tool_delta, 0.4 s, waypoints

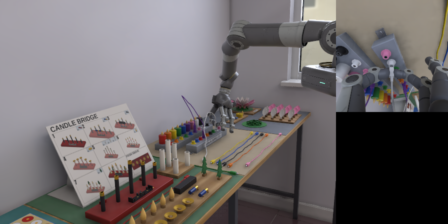R 237 505 1764, -29 93 -23, 52 -5 -85, 5, tips 0 -16 157, 30 94 176, 0 12 159, -30 95 176. Base. Camera 570, -1 23 97, 100 4 0

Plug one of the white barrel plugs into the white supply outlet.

R504499512500500500495t500518489i500501500m500470479r500501500
